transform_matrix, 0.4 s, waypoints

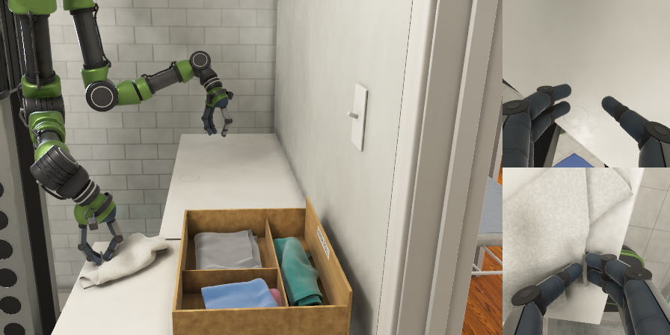R 225 -399 18, 3 0 -100, -97 -24 -3, 3, tips 0 -13 145, 12 8 147, -12 7 147. L 501 250 142, 3 -2 -100, 71 -70 4, 36, tips 0 27 145, 12 -26 147, -12 -26 147. Base. Camera 494 -1484 602, 7 94 -32, 100 -7 1
right matrix: 0.243 -0.970 0.028 0.225 -0.970 -0.244 -0.002 -0.399 0.009 -0.027 -1.000 0.018; gripper: 0.003; thumb: 0.000 -0.013 0.145; index: 0.012 0.008 0.147; middle: -0.012 0.007 0.147
left matrix: 0.703 0.711 0.028 0.501 0.711 -0.702 -0.025 0.250 0.002 0.038 -0.999 0.142; gripper: 0.036; thumb: 0.000 0.027 0.145; index: 0.012 -0.026 0.147; middle: -0.012 -0.026 0.147
base: 0.000 0.000 0.000

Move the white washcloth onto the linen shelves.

right matrix: 0.244 -0.970 0.023 0.228 -0.970 -0.244 -0.001 -0.398 0.007 -0.022 -1.000 0.016; gripper: 0.000; thumb: 0.000 0.002 0.139; index: 0.012 -0.007 0.142; middle: -0.012 -0.006 0.142
